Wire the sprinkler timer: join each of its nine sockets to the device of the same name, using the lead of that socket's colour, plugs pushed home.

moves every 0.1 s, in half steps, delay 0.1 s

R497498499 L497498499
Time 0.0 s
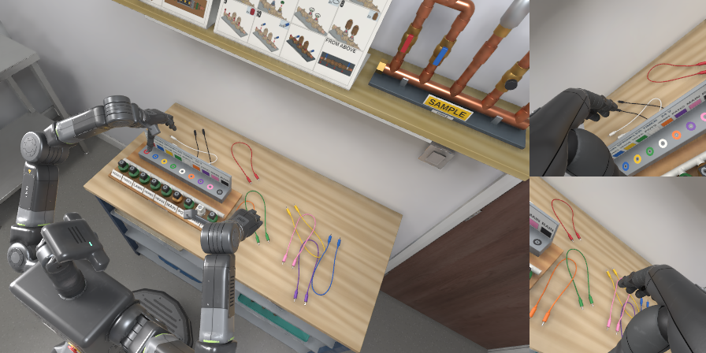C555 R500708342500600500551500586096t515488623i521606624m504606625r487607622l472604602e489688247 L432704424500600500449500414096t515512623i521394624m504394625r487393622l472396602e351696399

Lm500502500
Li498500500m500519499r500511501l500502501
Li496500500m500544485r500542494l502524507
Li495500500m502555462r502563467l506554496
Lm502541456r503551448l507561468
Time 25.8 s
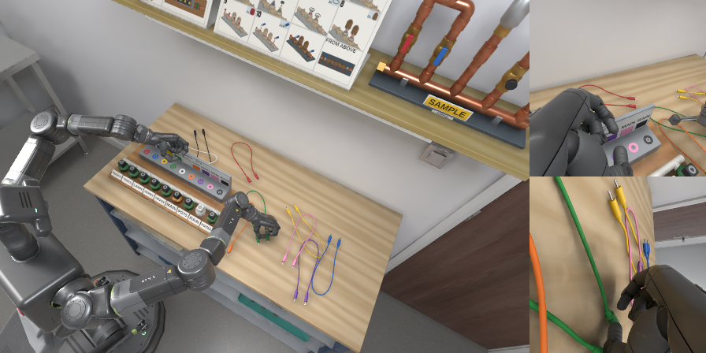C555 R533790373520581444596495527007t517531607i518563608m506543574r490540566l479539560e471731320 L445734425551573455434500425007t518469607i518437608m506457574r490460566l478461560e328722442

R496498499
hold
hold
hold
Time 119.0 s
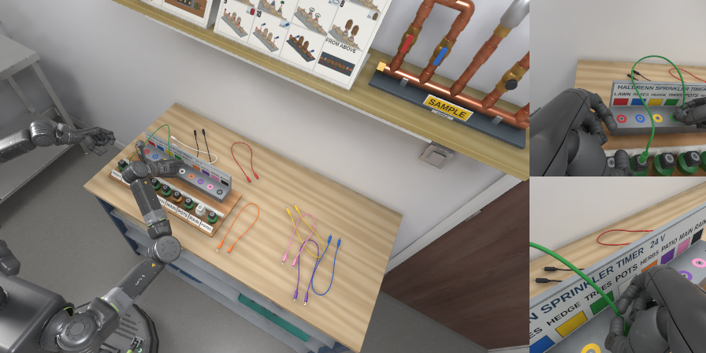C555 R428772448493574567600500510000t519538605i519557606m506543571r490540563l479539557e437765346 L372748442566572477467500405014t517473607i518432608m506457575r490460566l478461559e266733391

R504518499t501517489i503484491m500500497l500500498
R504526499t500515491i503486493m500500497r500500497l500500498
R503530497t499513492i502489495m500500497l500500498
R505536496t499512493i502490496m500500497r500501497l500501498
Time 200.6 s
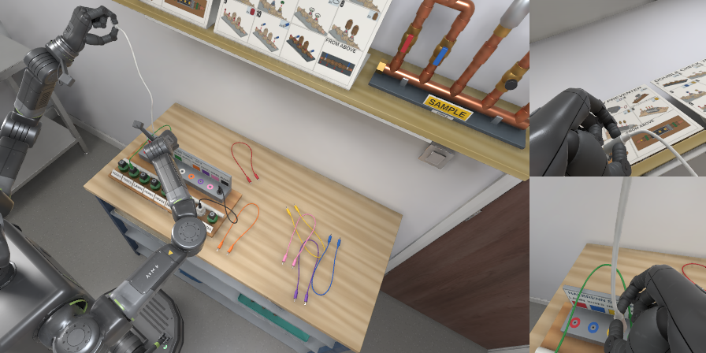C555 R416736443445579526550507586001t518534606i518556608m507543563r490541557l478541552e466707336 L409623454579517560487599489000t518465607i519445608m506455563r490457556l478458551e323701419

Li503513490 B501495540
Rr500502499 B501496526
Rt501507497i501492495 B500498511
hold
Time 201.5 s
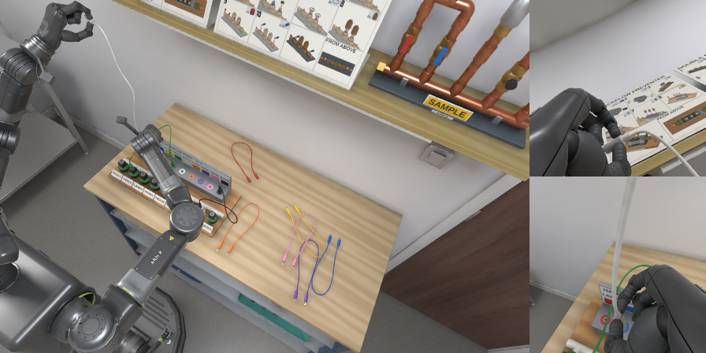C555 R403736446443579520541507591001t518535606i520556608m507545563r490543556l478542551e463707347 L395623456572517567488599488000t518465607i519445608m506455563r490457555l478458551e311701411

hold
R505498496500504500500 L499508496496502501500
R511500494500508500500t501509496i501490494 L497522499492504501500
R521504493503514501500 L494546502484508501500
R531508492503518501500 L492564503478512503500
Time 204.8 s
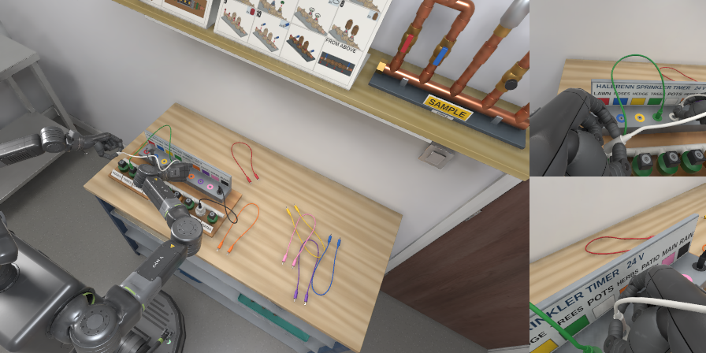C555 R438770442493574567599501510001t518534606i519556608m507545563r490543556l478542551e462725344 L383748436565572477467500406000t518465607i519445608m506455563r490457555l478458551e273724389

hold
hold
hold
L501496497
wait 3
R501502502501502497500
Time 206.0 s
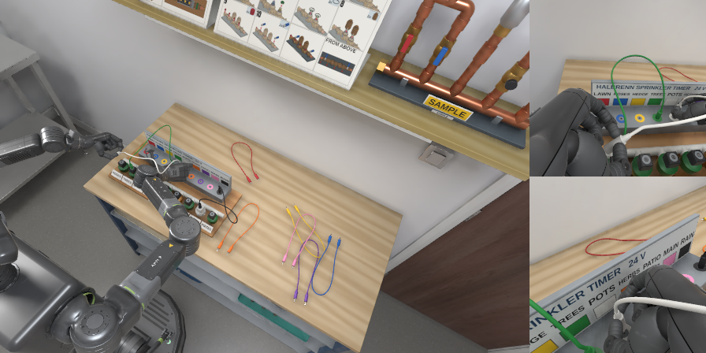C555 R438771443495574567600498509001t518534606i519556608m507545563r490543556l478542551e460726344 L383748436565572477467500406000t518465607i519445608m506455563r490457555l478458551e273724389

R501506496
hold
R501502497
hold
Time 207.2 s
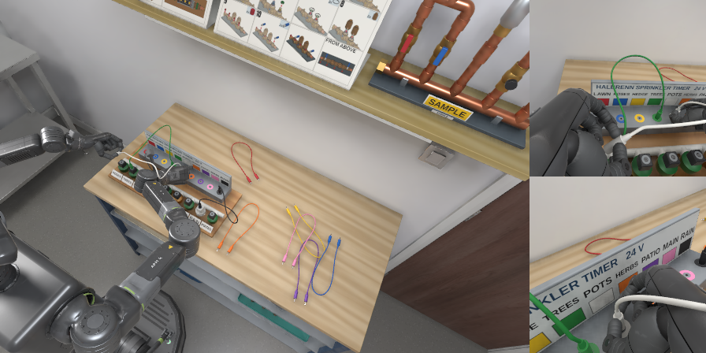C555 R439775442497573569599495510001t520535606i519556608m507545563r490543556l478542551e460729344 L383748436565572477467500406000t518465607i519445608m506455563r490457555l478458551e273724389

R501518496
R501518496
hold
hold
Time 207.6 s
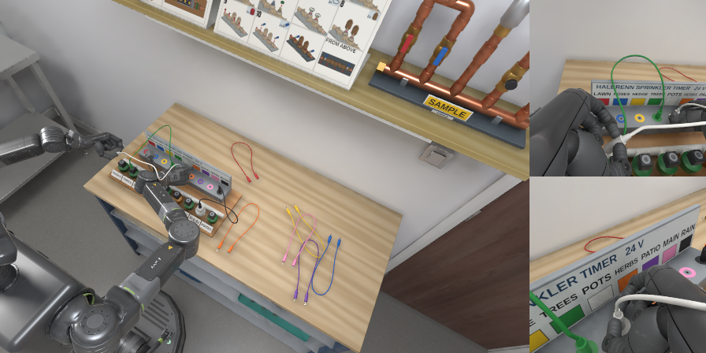C555 R439776442497573569599495510001t520535606i520556608m507545563r490543556l478542551e460730343 L383748436565572477467500406000t518465607i519445608m506455563r490457555l478458551e273724389

hold
R500514494
R501510496t499505498i500493496
R499504496t500499500i500499500
R501498496500500500500i500501500
R500496494t500498500i501501500
R502494487t500498500i500502499 L507496496499498498500
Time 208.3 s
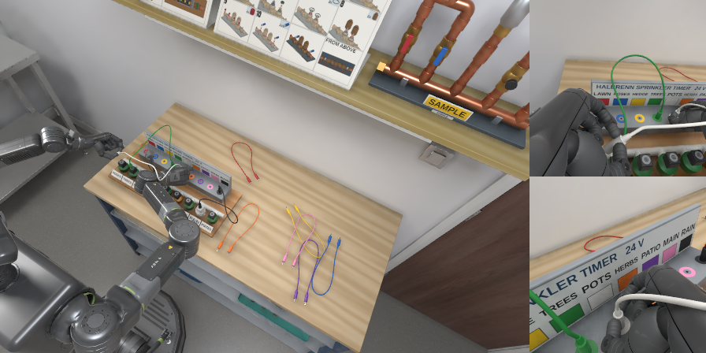C555 R439776442497573568599495510003t521534606i519558608m507545563r490543556l478542551e460730343 L383748436565572477467500406000t518465607i519445608m506455563r490457555l478458551e273724389

R503488478t500497501i500502500e517492494 L516496491499494496500
R503476472t498493501i499510500m500499504r500499504l500499503e525486492 L532494483500490494500
R505464465t498495501i499509500m500498507e530482490 L551494475499484490500
R505448463t498497500i499506500m500498507r500498507l501498506e532478487 L568492469498478486500e543544515
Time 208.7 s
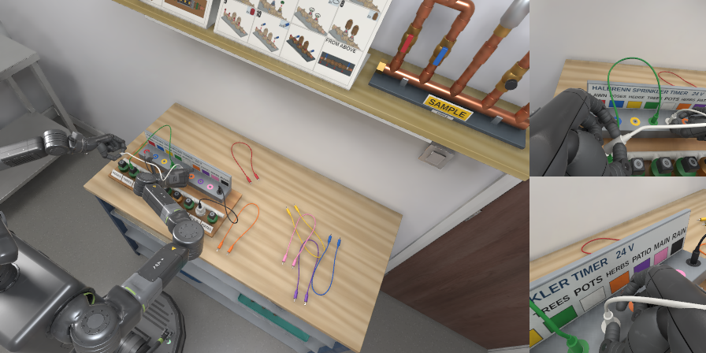C555 R439773438497573569599495510011t520528607i519564608m507545565r490542558l478541552e463728342 L388747435569570480472501404000t518465607i519445608m506455563r490457555l478458551e275726390

R506428466t498500500i499501500m500499507r500500504l500499503e532468489 L581494465499472484500e563562517
R505418471500498500500r500501503l500500503e529460492 L589492462500470481500
R508412474500494500500t499500500m500501503r500500502l500500502e534456489 L591492462499470479500
R515418470500486500500e545458477 L591488462499470479500
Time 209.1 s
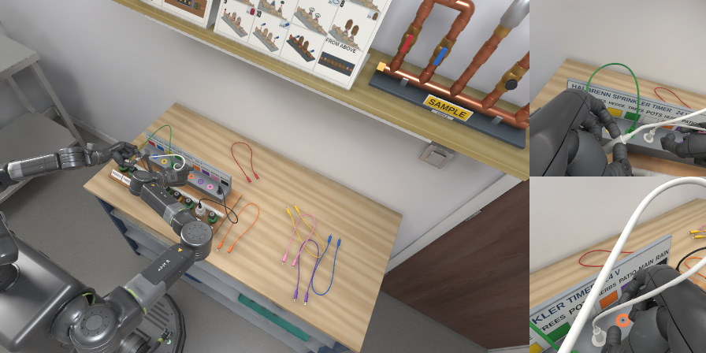C555 R440759431496573569599495511013t517527607i518567608m507543573r490542563l478540557e470722340 L405746428580560493490501400000t518465607i519445608m506455563r490457555l478458551e287739393

R529432461501480502500m500500501 L590490460502470480500
R541456446501474502500r500499501l501500501 L591488462502470480500
R555476429501470502500 L592490461504472480500
R562490419499466503500r500499501l500499501e591486386 L592490461504472480500e625552465
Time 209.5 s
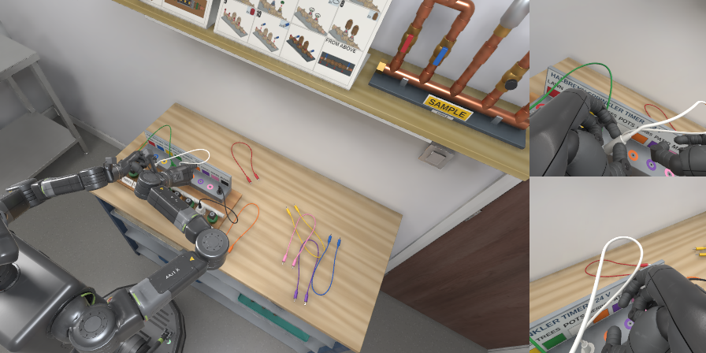C555 R446747422485572567596495526013t517527607i518567608m507543574r490541565l479540559e482715331 L424744421587548511512501401000t518465607i519445608m506455563r490457555l478458551e311756391

R564494414499464503500r500500501l500499501e585482369 L592492459504472480500e624540461
R565494415499466503500r500500501e571482363 L588490460506472479500e618530457
R565496415499466503500e556484357 L584494462506474479500e614522450
R563494416501466502500e542480353 L575502465504476482500e597514449
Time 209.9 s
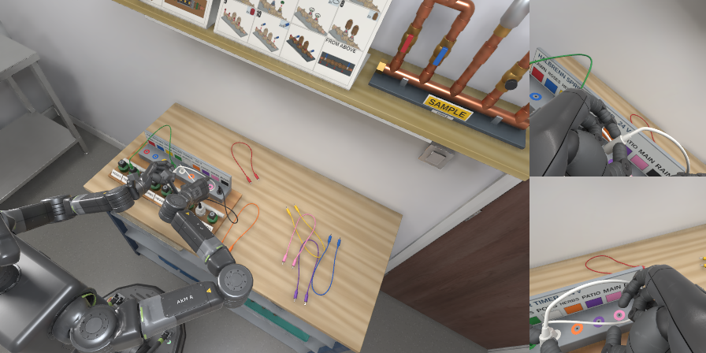C555 R459746405468573561587497549013t517527607i518567608m507543574r490540566l478539560e499712305 L443742414589534530531501405000t518465607i519445608m506455563r490457555l478458551e337765383

R563496416499466503500e526476357 L558516466506480485500e571512453
R562498414499466503500e512472365 L537538471505486490500
R560496415499466503500 L515556476502492493500
R557494422499468503500 L503566484
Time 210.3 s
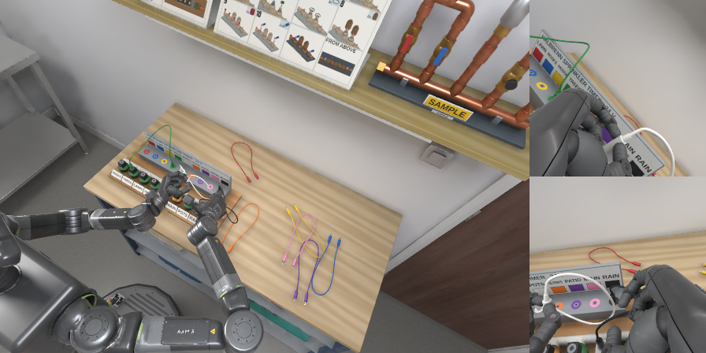C555 R472746386453572551573499569013t517527607i518567608m507543574r490540566l478539560e505708275 L454747408587525542543500410000t518465607i519445608m506455563r490457556l478458551e352768373

R551494432498470501500 L496568489
R539496447500476500500 L494562496e481512487
R527498462500484500500 L496550499e485506494
R514498479500490500500 L498534501e492504496
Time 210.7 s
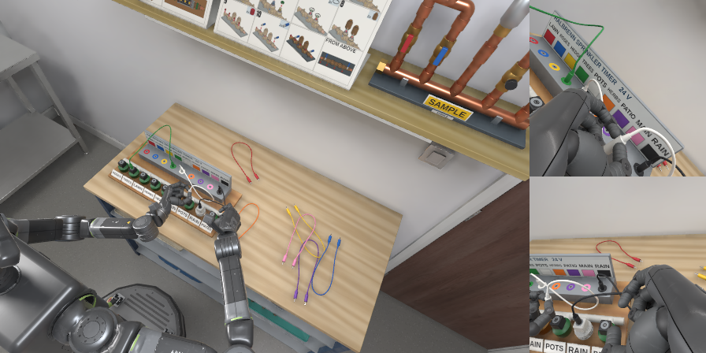C555 R481745373444572541559500581013t517527607i518567608m507543574r490540566l478539560e503704257 L454761406587524542544500410000t518465607i519445608m506455563r490457556l478458551e349772368

L498524501
L496512501
L496504501
hold
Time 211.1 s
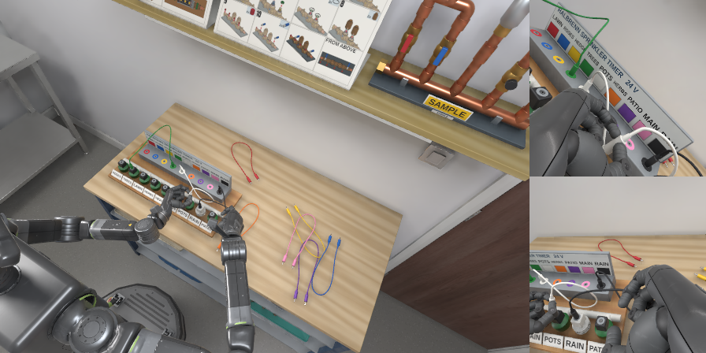C555 R483745371443572539556500583013t517527607i518567608m507543574r490540566l478539560e502704254 L454765406587524542543500410000t518465607i519445608m506455563r490457555l478458551e348773367

hold
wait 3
R494498502 L496498501
L495498504
hold
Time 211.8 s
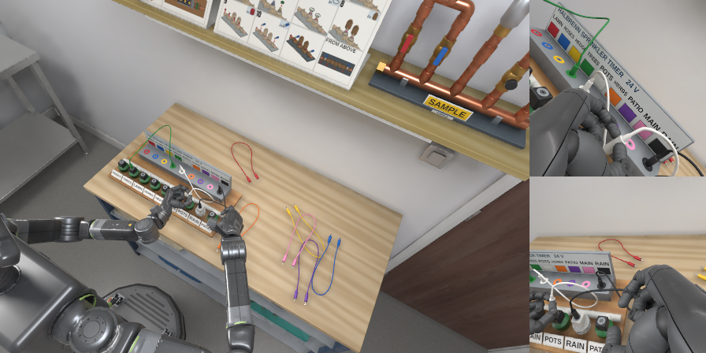C555 R482745371443572539556500583013t517527607i518567608m507543574r490540566l478539560e503704254 L454765406587525542543500410000t518465607i519445608m506455563r490457555l478458551e348773367

R496498501
hold
hold
L499502498502500499500
L499506498504500501500
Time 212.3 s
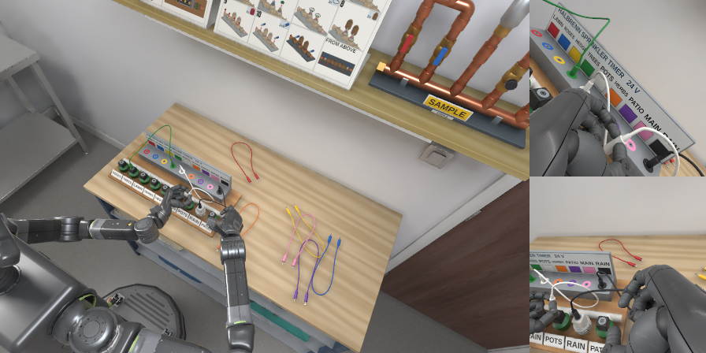C555 R482745371443572539556500583013t517527607i518567608m507543574r490540566l478539560e503704254 L454765406587525542543500410000t518465607i519445608m506455563r490457555l478458551e347773368

L497508499
R498498501 L498506501503500501500
L498506501
L498506501
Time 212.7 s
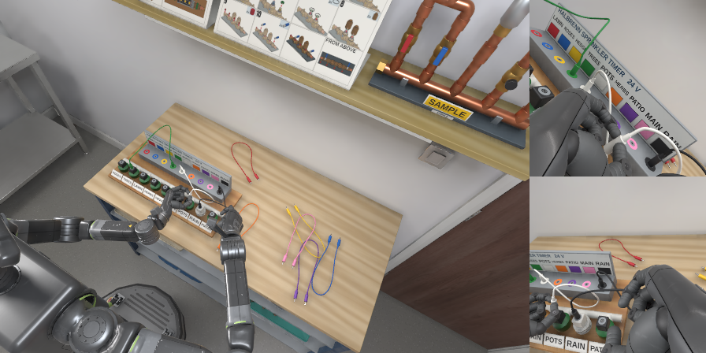C555 R482745371443572539556500583013t517527607i518567608m507543574r490540566l478539560e503704254 L454767406587524543543502410000t518465607i519445608m506455563r490457555l478458551e347773367

L497506499
hold
L498502501
hold
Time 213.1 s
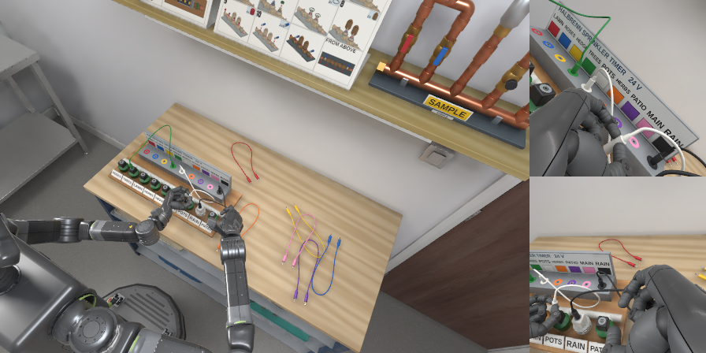C555 R482745371443572539556500583013t517527607i518567608m507543574r490540566l478539560e503704254 L454768406587524543543502410000t518465607i519445608m506455563r490457555l478458551e347773367

hold
hold
hold
hold
L496500499499500503500
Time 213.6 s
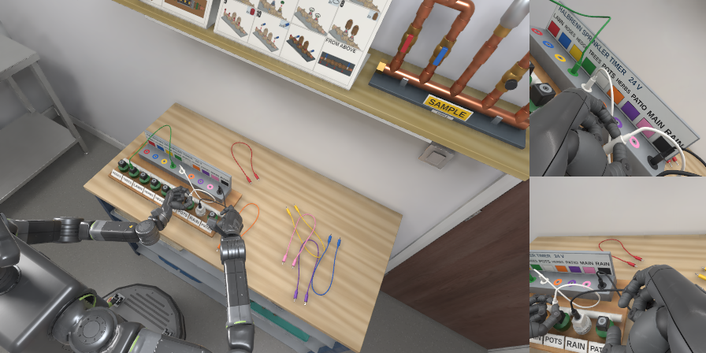C555 R482745371443572539556500583013t517527607i518567608m507543574r490540566l478539560e503704254 L454768406587524543543502410000t518465607i519445608m506455563r490457555l478458551e347773367

L493500498499500504500
L493500498500500506500
L492500496498500507500
L492500496498500507500
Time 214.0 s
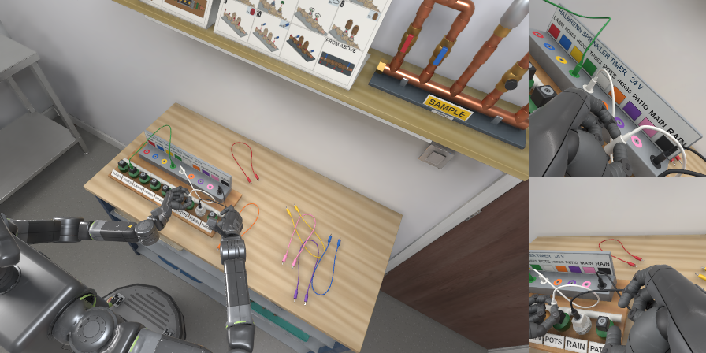C555 R482745371443572539556500583013t517527607i518567608m507543574r490540566l478539560e503704254 L453769406586528543543504410001t519466607i519445608m506455563r490457555l478458551e347773367

L492500496
L493500498499500503500
hold
hold
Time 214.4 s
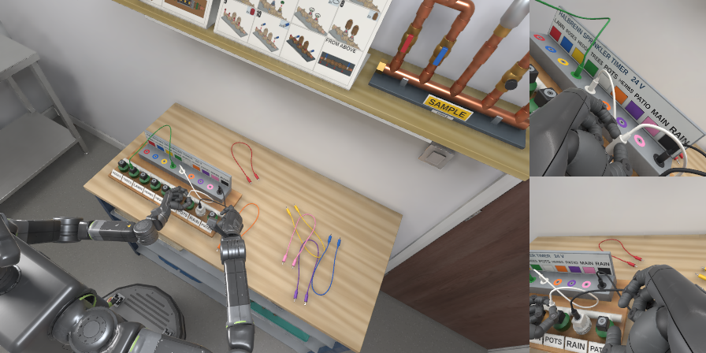C555 R482745371443572539556500583013t517527607i518567608m507543574r490540566l478539560e503704254 L452769405585531542543504410001t519466607i519445608m506455563r490457555l478458551e346773367

hold
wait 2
L496504499506500494500
L493506498511500490500
L493510498e492500501
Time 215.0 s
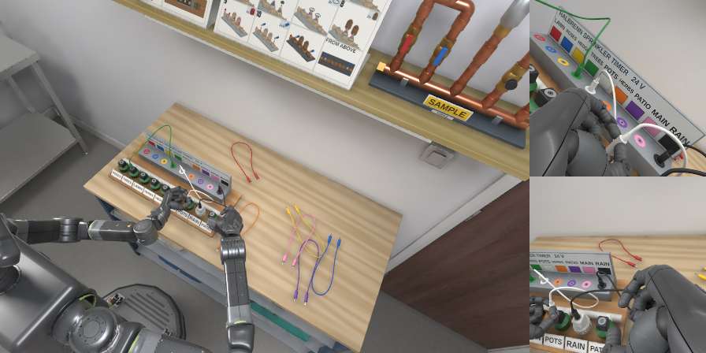C555 R482745371443572539556500583013t517527607i518567608m507543574r490540566l478539560e503704254 L452769405586529543543505410001t519466607i519445608m506455563r490457555l478458551e346774367

L496512499503500497500
L496512501
L499512503
hold
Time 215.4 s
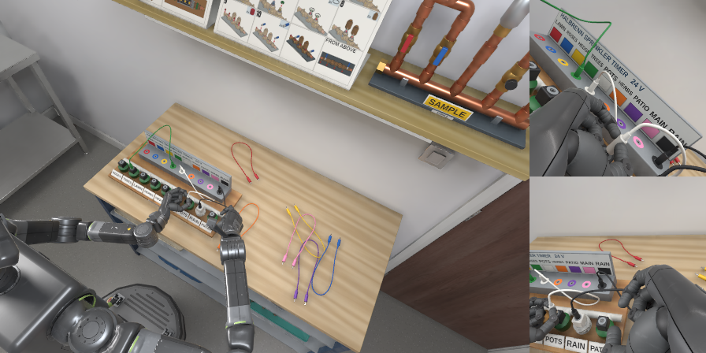C555 R482745371443572539556500583013t517527607i518567608m507543574r490540566l478539560e503704254 L452769405587524544544507410001t519466607i519445608m506455563r490457555l478458551e345774367

hold
hold
L499504503t498491496i502510493
L501498504t500497499i501504498
L501494504496498506500t500501500i500499500
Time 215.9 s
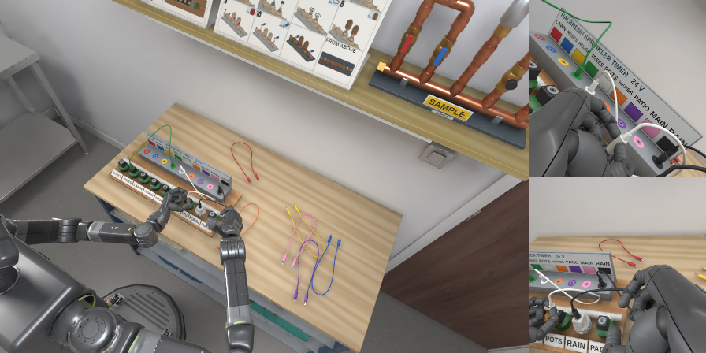C555 R482745371443572539556500583013t517527607i518567608m507543574r490540566l478539560e503704254 L452769405587524544544507410001t519466607i519445608m506455563r490457555l478458551e345774367

L501490502491498511500t500502500i500499500
L500486500487498519500t500502500i500498500
L500482500483498525500t500503500i499497500
L500480500479500526500e533484510
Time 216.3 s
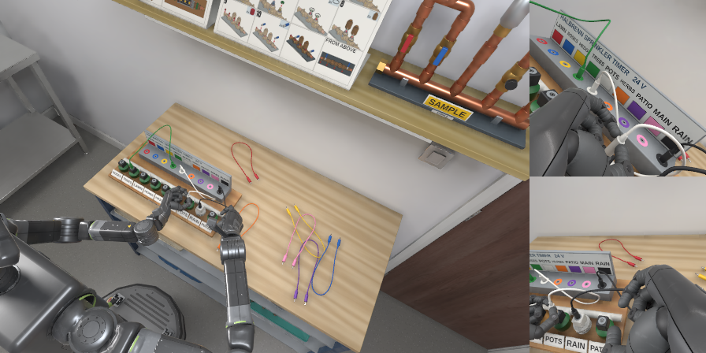C555 R482745371443572539556500583013t517527607i518567608m507543574r490540566l478539560e503704254 L452768405583536543544505411004t519468607i519443608m506455563r490457555l478458551e347773367

L499480498479500526500e533482512
L497484499482500523500t499499500i500497500m500501505r500502503l500502503
L497488499486502515500t499498500i500498500m500502507r500501503l500501503
L497494499492502509500m500501509r500502507l501502506
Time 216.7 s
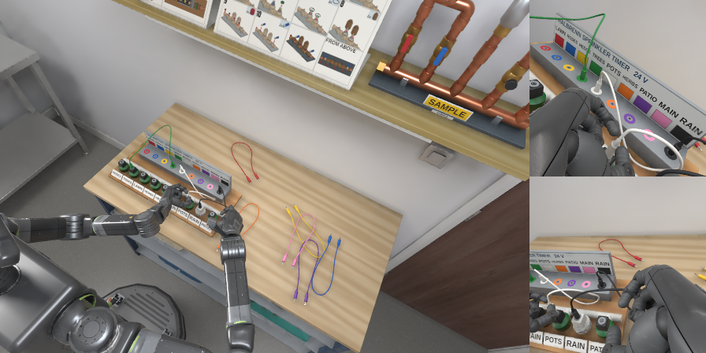C555 R482745371443572539556500583013t517527607i518567608m507543574r490540566l478539560e503704254 L452766404575555537544501410007t519470607i518440608m506456565r490458557l478459552e354770368

Lt499498499m500500506r500501503l501501503
Lm500499504r500503504
L498498501r500502503l500500502
Lm500500502
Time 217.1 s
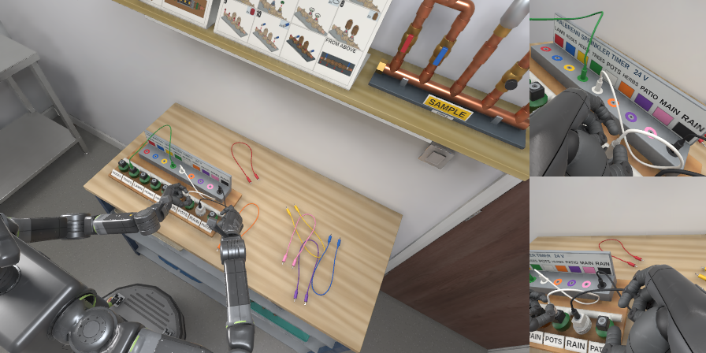C555 R482745371443572539556500583013t517527607i518567608m507543574r490540566l478539560e503704254 L452766404574558535543500410005t518467606i518439608m506457573r490460562l478460556e355769369

Lt500496500i500505500r500499503l501501503
L500498500t500496500
L500496500t500496500
Lt500499499i500503498
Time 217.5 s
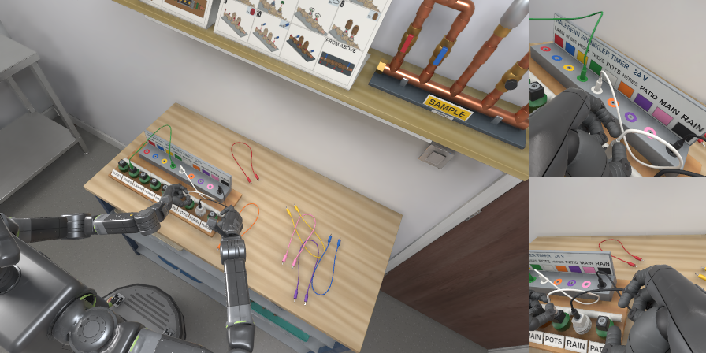C555 R482745371443572539556500583013t517527607i518567608m507543574r490540566l478539560e503704254 L452766404574558535543500410000t518464606i518443608m506457574r490460566l479461559e355769369

L497502499t501492496i502508495m500500498r500499498l500499498
L496508499t500499500i500500499m500499500r499500500l500500501
L493514498t500498498i501505498m500500499r500500499l500500499
L491518499500498500500t500493496i501509496m500500497r500500497l500500498
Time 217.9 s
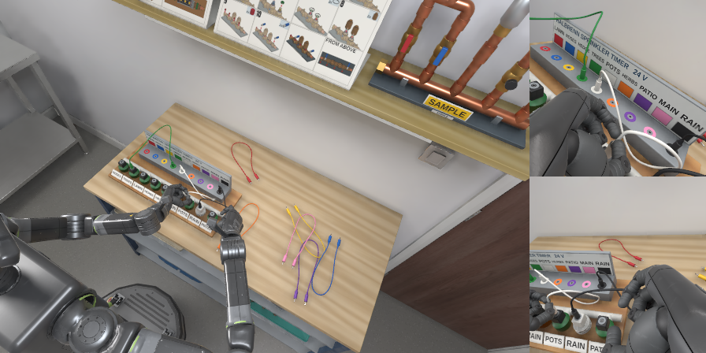C555 R482745371443572539556500583013t517527607i518567608m507543574r490540566l478539560e503704254 L452766404574557535543500410000t518462606i519444607m506456573r490460565l479461559e355769369

L494520500t501491494i502511494l501500497
L494526502500500500500t501491495i502510495m500500497r500500497l501499497
L494532502t500492496i502509496m500500497r500500497l501499498
L496536501t499493497i501508497m500500497l500500498
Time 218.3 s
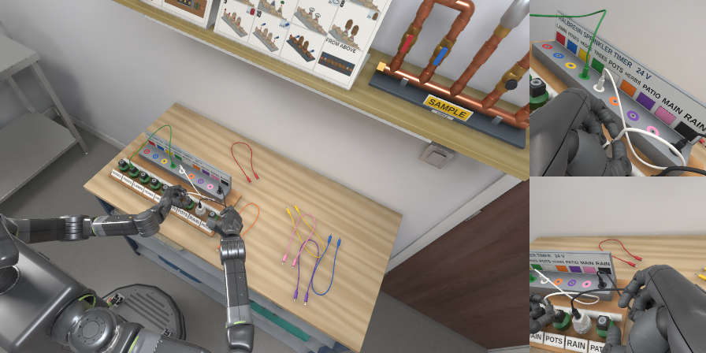C555 R482745371443572539556500583013t517527607i518567608m507543574r490540566l478539560e503704254 L451768404575556536543500410000t520463605i520445606m507457570r490460562l479460556e354770368

L496534501m500500497r500500497l500500498
Li500507497m500500497l500500498
Lt499494498m500500497r500499497l500499498
Lm500500497l500499498
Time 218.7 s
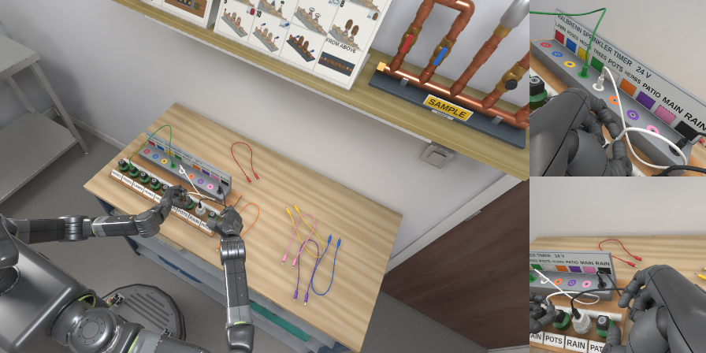C555 R482745371443572539556500583013t517527607i518567608m507543574r490540566l478539560e503704254 L451769405575555536543501410000t520463605i520446606m507457566r490460559l479460553e353771367

Li500506498m500499498
Lm500499498r500499499l500499499e494500506
Le492484532
L495530497e492466558
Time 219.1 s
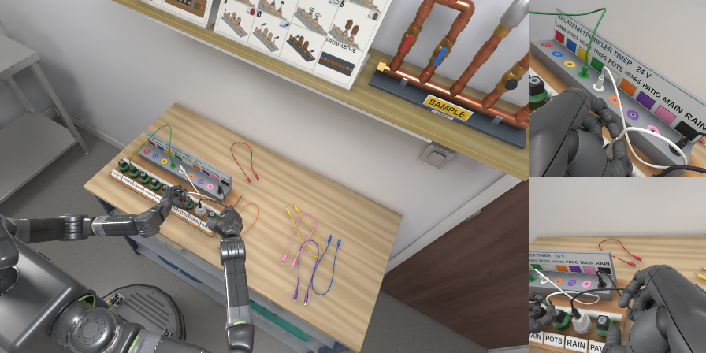C555 R482745371443572539556500583013t517527607i518567608m507543574r490540566l478539560e503704254 L451769405575555536543501410000t520463605i520446606m507456563r490459557l478459551e353770368

Lm500499500r499499499e493454570
Le497448568
Le502444563
Le506440555
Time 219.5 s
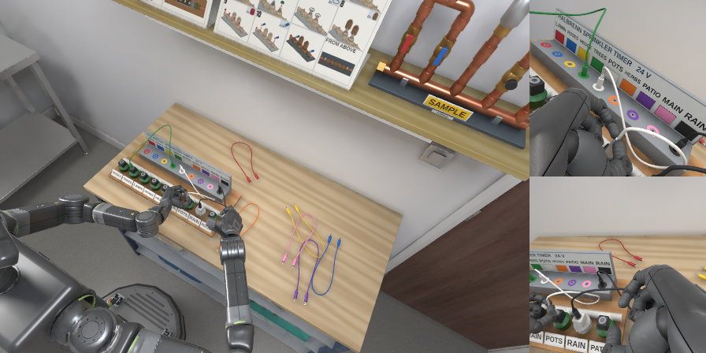C555 R482745371443572539556500583013t517527607i518567608m507543574r490540566l478539560e503704254 L452769405575555537543501410000t520463605i520446606m507455563r490458556l478458551e353761382

Le510438549
Le513434544
Le518432541
Le519434532
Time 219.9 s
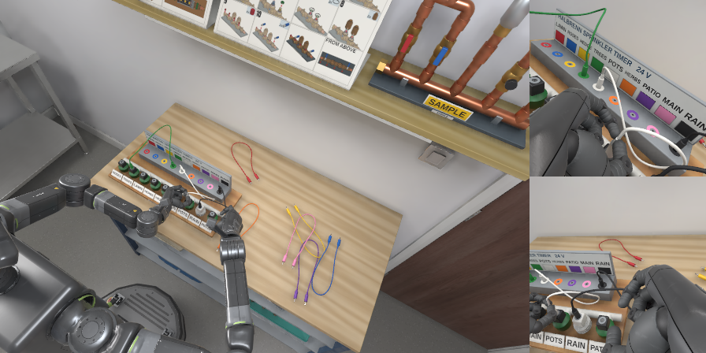C555 R482745371443572539556500583013t517527607i518567608m507543574r490540566l478539560e503704254 L452769405575555537544501410000t520463605i520446606m507455563r490458556l478458551e355747393

L493530498e514460516
hold
hold
Lt499493497i501507497r500499500
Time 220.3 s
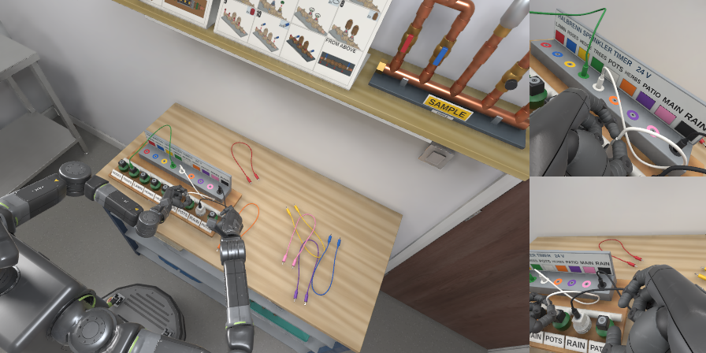C555 R482745371443572539556500583013t517527607i518567608m507543574r490540566l478539560e503704254 L452769405575555537544501410000t520463605i520446606m507455563r490458556l478458551e358736398

hold
L499500503500500500500
hold
hold
hold
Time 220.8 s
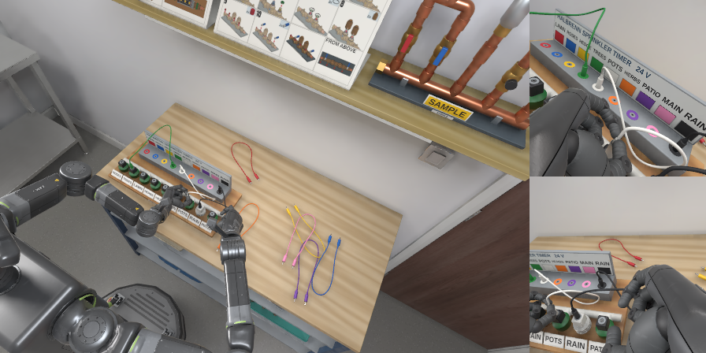C555 R482745371443572539556500583013t517527607i518567608m507543574r490540566l478539560e503704254 L452769405575556536543501410000t519463605i521447607m507455563r490457556l478458551e358736398

hold
L498498501
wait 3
Rt500501500i500499500 L493514498498500501500
R498500501i500499499 L490528495497500503500t499495498i500504497m500501501r500500501l500500501e492526490
Rt500505498i500495498m500500499r500500499l501500499 L487530494t498503502i499497500m500501505r500502504l501502503e490530489
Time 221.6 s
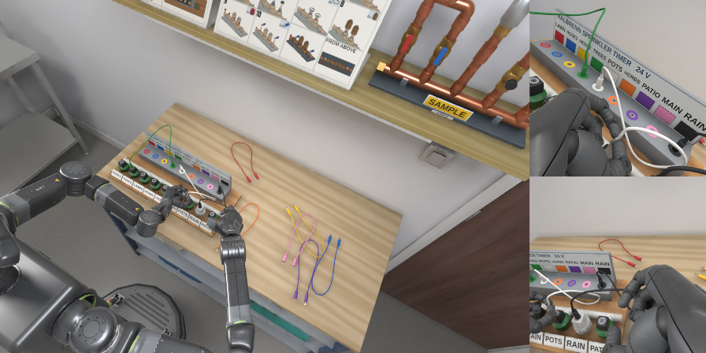C555 R482745371443572539556500583013t517527607i518567608m507543574r490540566l478539560e503704254 L452769405575555537544500410000t520463605i521446607m507455563r490457556l478458551e358736398

Rt500502500i500499500m499500500r499500500l501500500 L485528494t497509502i498489501m500502510r500502508l501503505e489528491
Rt501504499i501496499m500500499r500500499l500500499 L478522490t497512504i498487502r500501504l500501504e485526492
R495498504t500499501i500499501m500500501r500500501l500500501 L471514489t498510503i498486503m500500506r500500502l500501503e481526494
R489494510t500501499i500497499r501500500l500501500 L472482490t499504500i497493502r500500502e480522496
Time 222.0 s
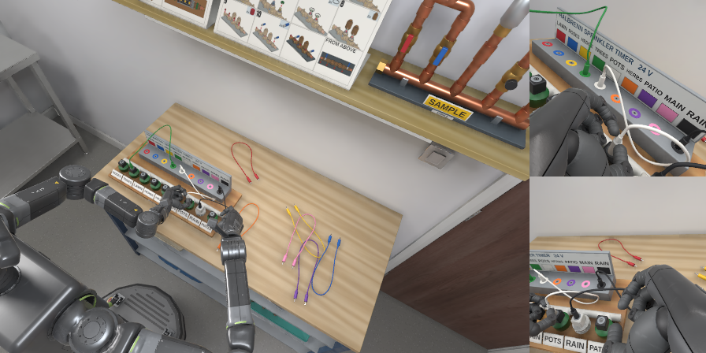C555 R482746371443572539556500583008t517530606i518564607m506543574r490540566l479539559e503704254 L450771403574558536543500410007t518470607i519438606m507457572r490459562l478461556e356741397

R481494519t500506498i501494498m500500498r500500498l500501498 L470462485t500500499i498499500l501500502e478520497
R469492533t500500501i500501500m500501500r500500501l501500500 L470446485r500500502l501500502e481522494
R456490550t500499501m500500501r500500501l500499501 L471432489r500500502e487518492
R444488567i499504502 L469430502501498504500i500501500l500500502e494500502
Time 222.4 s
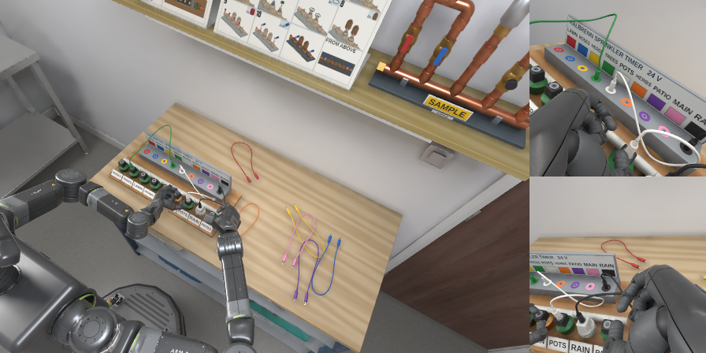C555 R479745375443572539556500583003t518534605i519560606m506543573r490540565l479540558e504704259 L444765401574557536543500410014t517473607i517432608m507456574r490459564l479461558e351745396

R437486576 L467430515501494508500r500501501e498480513
R434486581 L461444534501490515500r500501501e496468520
R433486579499502498500 L454460545501488521500e490466522
R438486573 L448476553500488525500e482458527
